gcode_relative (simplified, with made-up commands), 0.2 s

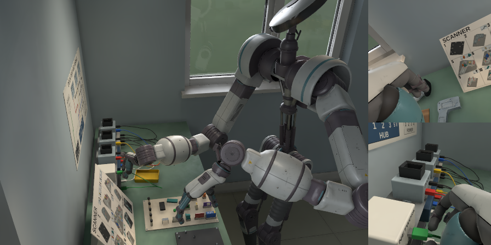R 692 -330 831, 41 -18 -89, -36 -93 2, 7, tips 23 39 132, 29 78 135, 9 54 88. L 604 273 1053, 0 0 -100, -100 0 0, 119, tips 21 14 152, 30 -130 154, 6 -130 154. Base. Camera 1069 1058 1911, -40 -78 -49, -89 46 1

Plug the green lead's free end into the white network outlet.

T1 G91 G1 X0.0 Y0.0 Z0.0 A0.0 B0.0 C-0.2 S5.1
T1 M100 (thumb) 0.9 2.3 1.1
T1 M100 (index) -1.5 -2.1 -0.2
T1 M100 (middle) 0.0 0.6 2.7
